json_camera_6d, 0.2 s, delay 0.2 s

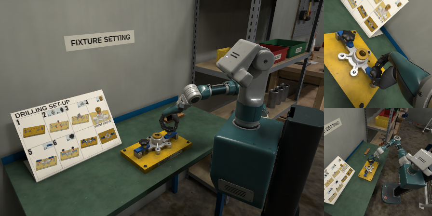R 38 102 1165, 0 91 41, -91 -17 37, 37, tips 14 22 124, 24 73 125, 7 74 125, -10 42 57, -22 41 51. Base. Camera 678, 0 -91 -42
{"arm": {"position": [0.038, 0.102, 1.165], "rotation": [-0.410, 0.376, -0.831, -0.912, -0.166, 0.374], "gripper": 0.037, "thumb": [0.014, 0.022, 0.124], "index": [0.024, 0.073, 0.125], "middle": [0.007, 0.074, 0.125], "ring": [-0.010, 0.042, 0.057], "little": [-0.022, 0.041, 0.051]}, "base": [0.000, 0.000, 0.000]}

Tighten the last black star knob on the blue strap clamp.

{"arm": {"position": [0.035, 0.103, 1.166], "rotation": [-0.961, 0.116, -0.251, -0.277, -0.390, 0.878], "gripper": 0.022, "thumb": [0.016, 0.035, 0.121], "index": [0.023, 0.065, 0.124], "middle": [0.006, 0.066, 0.123], "ring": [-0.010, 0.042, 0.056], "little": [-0.021, 0.042, 0.050]}, "base": [0.000, 0.000, 0.000]}
